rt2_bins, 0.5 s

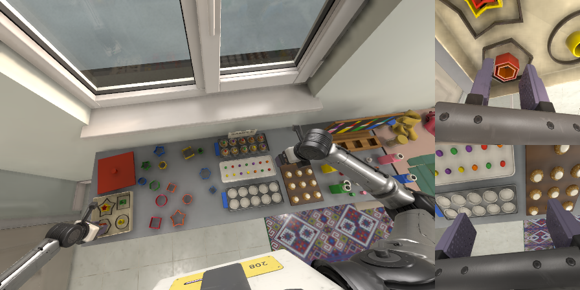R 320 -340 236, 0 0 -100, 0 -100 0, 94. L 222 555 38, 0 1 -100, -51 -86 -1, 36. Head -12 69. Camera 215 -11 838, 35 -7 -93, -20 -98 0

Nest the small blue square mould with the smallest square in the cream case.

0 128 128 128 128 128 128 0 137 51 144 128 128 115 145 128 128
